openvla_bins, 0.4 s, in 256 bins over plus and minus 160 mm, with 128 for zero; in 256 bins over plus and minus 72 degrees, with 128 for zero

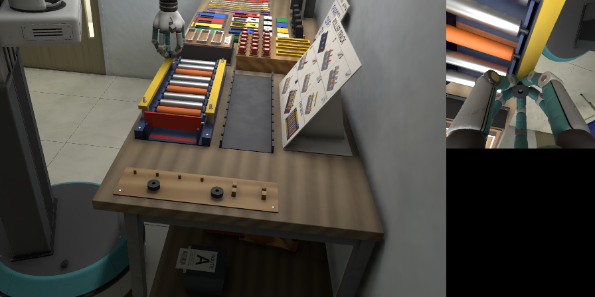R -188 -335 1414, -6 83 56, -75 -40 52, 23, tips 0 -20 145, 18 -7 146, 11 15 146, -10 16 146, -18 -6 146. Base. Camera 1425, 6 -82 -56

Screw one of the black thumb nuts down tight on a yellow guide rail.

128 129 128 124 195 174 13 128 129 127 128 129 128 128 128 128 127 127 128 128 128 127 128 128 128
